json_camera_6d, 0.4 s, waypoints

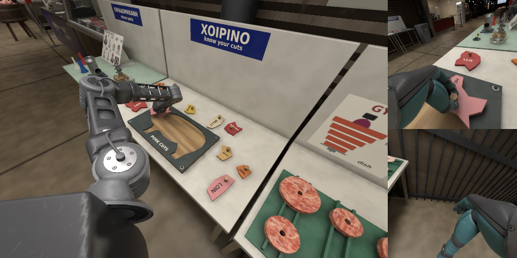R 246 601 -13, 14 58 80, 33 74 -59, 96, tips 15 -12 123, 21 106 124, 4 106 125, -13 107 122. L -207 -120 943, -1 34 94, 100 -6 3, 9, tips 14 -32 125, 24 -55 125, 6 -56 125, -10 -43 56. Base. Head 83 46. Camera 654, 0 -69 -72
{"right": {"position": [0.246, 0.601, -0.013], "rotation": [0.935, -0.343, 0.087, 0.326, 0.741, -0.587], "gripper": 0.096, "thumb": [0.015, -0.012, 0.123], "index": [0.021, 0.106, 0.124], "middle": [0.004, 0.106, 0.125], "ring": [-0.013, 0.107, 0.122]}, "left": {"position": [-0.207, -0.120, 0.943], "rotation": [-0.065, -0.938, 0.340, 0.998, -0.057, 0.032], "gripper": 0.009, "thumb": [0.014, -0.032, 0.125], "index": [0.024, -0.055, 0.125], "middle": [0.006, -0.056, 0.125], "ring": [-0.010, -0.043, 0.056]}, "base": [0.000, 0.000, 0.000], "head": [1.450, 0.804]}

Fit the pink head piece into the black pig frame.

{"right": {"position": [0.246, 0.601, -0.013], "rotation": [0.935, -0.343, 0.087, 0.327, 0.741, -0.587], "gripper": 0.096, "thumb": [0.015, -0.012, 0.123], "index": [0.021, 0.106, 0.124], "middle": [0.004, 0.106, 0.125], "ring": [-0.013, 0.107, 0.122]}, "left": {"position": [-0.209, -0.117, 0.948], "rotation": [-0.074, -0.928, 0.365, 0.997, -0.072, 0.018], "gripper": 0.000, "thumb": [0.016, -0.041, 0.122], "index": [0.022, -0.049, 0.123], "middle": [0.006, -0.054, 0.124], "ring": [-0.010, -0.043, 0.056]}, "base": [0.000, 0.000, 0.000], "head": [1.448, 0.805]}
